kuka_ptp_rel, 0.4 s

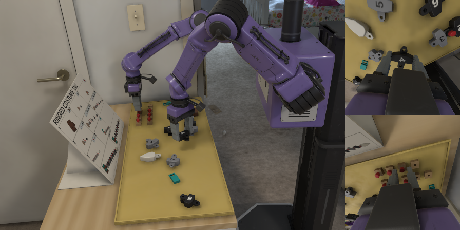R joints 113 8 22 56 -6 -72 31, 645 -210 842, 0 0 -100, 6 -100 0, 27. L joints 140 2 34 111 -23 -47 24, 425 58 860, 0 1 -100, -68 -74 0, 57. Torso joints 686. Base. Camera 328 1081 1500, 11 -87 -48, -99 -8 -8

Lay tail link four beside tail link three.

R: PTP_REL {A1 -0.03, A2 0.00, A3 0.00, A4 -0.05, A5 0.01, A6 -0.02, A7 -0.01}
R: GRIP(27.8)
L: PTP_REL {A1 -4.61, A2 -1.69, A3 4.70, A4 0.80, A5 -8.57, A6 0.68, A7 -14.40}
L: GRIP(43.8)
